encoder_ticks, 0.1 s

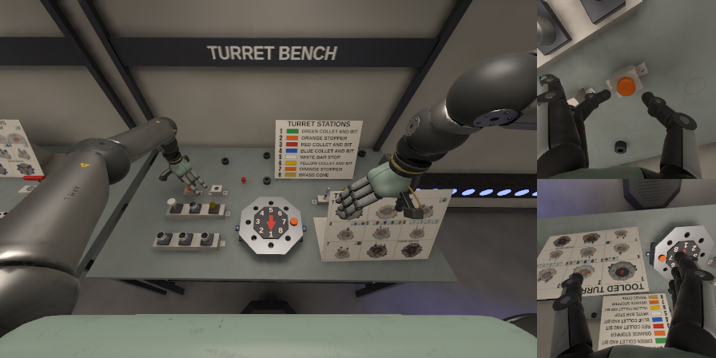R joints 141 56 -124 138 -77 25 77, 372 -263 355, 0 0 -100, 0 100 0, 126, tips 0 -75 145, 23 74 147, 0 74 147, -23 74 147. L joints 83 24 -120 32 -65 24 -16, 669 388 85, -1 0 -100, 52 86 0, 45, tips 0 32 145, 23 -95 135, 0 -31 146, -23 -95 135. Torso joints 851. Base. Head 0 50. Camera 132 0 754, 64 0 -77, 0 -100 0
3651,2687,639,3621,1170,2333,2922,126,0,-75,145,23,74,147,0,74,147,-23,74,147,2989,2319,679,2414,1307,2315,1869,45,0,32,145,23,-95,135,0,-31,146,-23,-95,135,851,0,0,2048,2048,2617

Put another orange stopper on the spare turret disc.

3651,2687,639,3622,1170,2333,2922,126,0,-75,145,23,74,147,0,74,147,-23,74,147,2988,2320,682,2417,1308,2312,1871,45,0,32,145,23,-100,131,0,-31,147,-23,-100,131,851,0,0,2048,2049,2616
